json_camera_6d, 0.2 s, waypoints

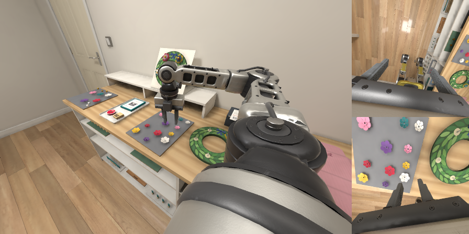R -23 16 531, 2 81 59, 98 10 -17, 38. L -349 30 45, 0 82 58, 56 -48 68, 110. Base. Head -56 35. Camera 445, 0 -82 -57
{"right": {"position": [-0.023, 0.016, 0.531], "rotation": [0.194, -0.579, 0.792, 0.981, 0.102, -0.166], "gripper": 0.038}, "left": {"position": [-0.349, 0.030, 0.045], "rotation": [-0.829, -0.322, 0.457, 0.559, -0.477, 0.678], "gripper": 0.110}, "base": [0.000, 0.000, 0.000], "head": [-0.977, 0.612]}

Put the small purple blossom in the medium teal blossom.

{"right": {"position": [-0.076, 0.010, 0.525], "rotation": [0.124, -0.579, 0.806, 0.992, 0.068, -0.104], "gripper": 0.038}, "left": {"position": [-0.349, 0.030, 0.045], "rotation": [-0.829, -0.321, 0.457, 0.559, -0.477, 0.678], "gripper": 0.110}, "base": [0.000, 0.000, 0.000], "head": [-0.976, 0.612]}
